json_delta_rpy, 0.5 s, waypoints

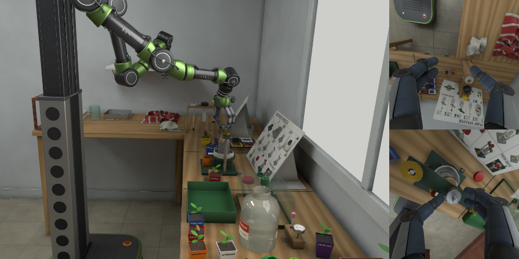R 667 -8 1029, 15 -16 -97, 66 -72 23, 37, tips 0 -28 145, 12 26 147, -12 26 146. L 336 542 1195, 0 0 -100, -3 100 0, 60, tips 0 39 145, 12 -38 147, -12 -38 146. Base. Camera 490 -1621 1451, 2 96 -27, 100 -1 3

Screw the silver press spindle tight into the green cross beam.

{"right": {"position": {"x": -0.6, "y": -1.9, "z": 0.9}, "rotation": {"roll": 0.3, "pitch": 0.4, "yaw": 77.3}, "thumb": {"thumb_x": 0.0, "thumb_y": 0.1, "thumb_z": 0.0}, "index": {"index_x": 0.0, "index_y": 0.2, "index_z": 0.1}, "middle": {"middle_x": 0.0, "middle_y": 0.2, "middle_z": 0.0}}, "left": {"position": {"x": -0.4, "y": -0.2, "z": 0.2}, "thumb": {"thumb_x": 0.0, "thumb_y": -0.1, "thumb_z": 0.1}, "index": {"index_x": 0.0, "index_y": -0.3, "index_z": -0.4}, "middle": {"middle_x": 0.0, "middle_y": -0.7, "middle_z": -0.1}}}
